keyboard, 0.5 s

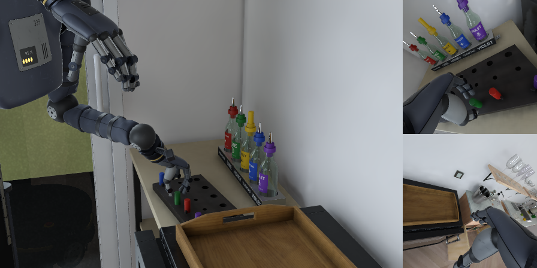R -168 253 913, 0 100 0, 93 0 -36, 96, tips 15 -12 123, 21 106 124, 4 106 125, -13 107 122, -28 104 102. L -72 756 1474, 0 100 0, -77 0 -63, 26, tips 15 -26 124, 24 -67 125, 6 -67 125, -10 -40 66, -21 -40 59. Base. Camera 819, 0 36 93, 100 0 0

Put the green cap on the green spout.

L> f4 x13 thumb 0 -4 0 index 0 6 0 middle 0 6 0
